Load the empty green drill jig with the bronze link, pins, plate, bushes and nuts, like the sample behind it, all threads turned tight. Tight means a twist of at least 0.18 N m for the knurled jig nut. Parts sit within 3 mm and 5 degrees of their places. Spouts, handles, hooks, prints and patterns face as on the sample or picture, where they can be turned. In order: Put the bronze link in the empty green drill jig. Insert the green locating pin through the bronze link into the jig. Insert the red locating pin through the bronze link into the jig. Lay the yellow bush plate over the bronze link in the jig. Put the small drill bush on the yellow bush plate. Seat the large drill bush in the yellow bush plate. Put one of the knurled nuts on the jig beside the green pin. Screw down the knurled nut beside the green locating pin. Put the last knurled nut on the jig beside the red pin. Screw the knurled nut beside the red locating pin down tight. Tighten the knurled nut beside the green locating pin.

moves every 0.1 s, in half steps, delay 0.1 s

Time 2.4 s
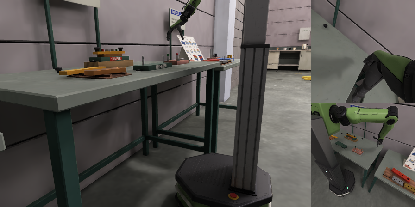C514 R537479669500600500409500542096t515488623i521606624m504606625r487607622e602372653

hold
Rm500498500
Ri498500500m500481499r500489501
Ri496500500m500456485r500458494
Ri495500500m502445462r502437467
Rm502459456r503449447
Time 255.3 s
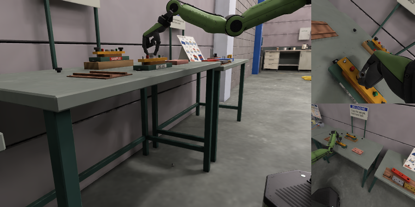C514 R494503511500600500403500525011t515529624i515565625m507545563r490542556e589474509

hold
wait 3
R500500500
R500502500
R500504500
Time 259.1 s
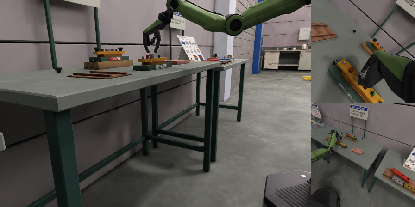C514 R494499511500600500403500525009t515529624i515562626m506544574r490540566e588473509

Rt500504500i500494500
Ri500494500
Rt500504500i501494500
Rt500504500i501494499
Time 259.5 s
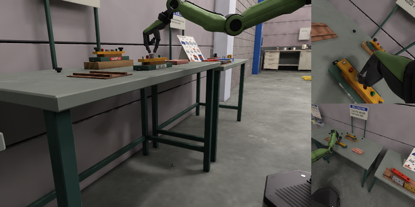C514 R494499511500600500403500525002t515533624i516556626m506544574r490540566e588473509

Rt500504500
Rt500504500
Rt500504500i500499500
Rt500504500
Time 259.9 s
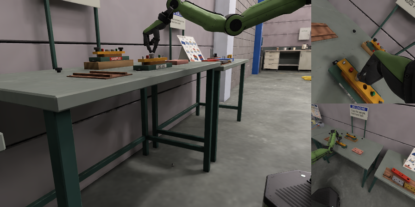C514 R494499511500600500403500525000t515537624i517551625m506544574r490540566e588473509

Rt500504500
hold
Rt501505498i501494498m500500499
Rm500500497r500500497
hold
R500502498t500504499m500500497r500500497
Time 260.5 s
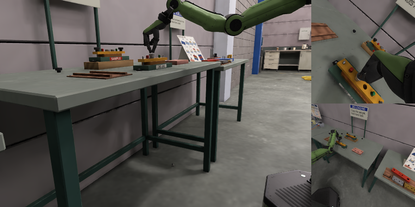C514 R494499511500600500403500525000t515540624i517551625m506544573r490540565e588473509

R498506498m500500497r500501498
R498510500m500500497r500501498
R500512500
R500518502t501511497i501490497
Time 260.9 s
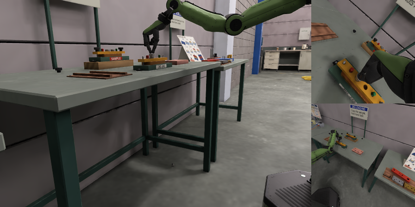C514 R494500511500600500403500525000t515539624i517551625m506544569r490541561e588473509

R500522502t502516494i503485494m500500498r500501498
R500526502t502518493i503483493m500500497r500501497
R500530500m500500497
R500532498m500500497r500501497
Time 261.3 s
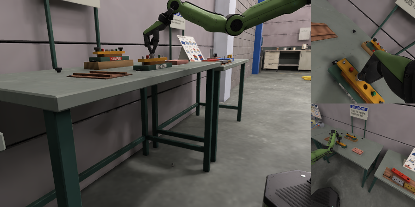C514 R494500511499600500403499525000t514540624i517549625m506544567r490542559e588473510

R500530498t503516494i502486494m500501498
Rt503514495i502488495
Rt502515495
Rt502516495i498487494
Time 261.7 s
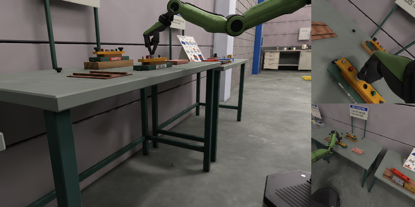C514 R494502511499600500403499525000t514540624i521548625m506545564r490543556e589474509

R500522502t503517494
Rt503518493i499486493
Rt502509497i495495498r500500501
Rt504518494i498487494m500500501r500499501
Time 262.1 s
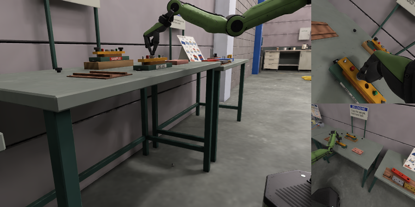C514 R495502511500600500403500525000t512542624i521546624m506545564r490543556e589474509

Rm501500500
Rt505502500i499505501m500499503r500499502
R500520508m500499505r500499505
R497522507m499499507r500499506
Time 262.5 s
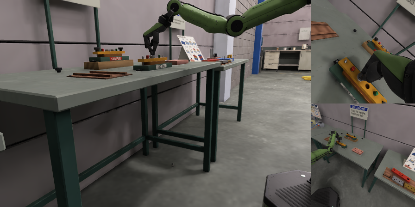C514 R494502511499600500403499525000t509540624i518546624m507544566r490542558e589474509

R495526505m500500506r500499505
R495532505m500500504r500499504
R497538507m500500503
R497542507
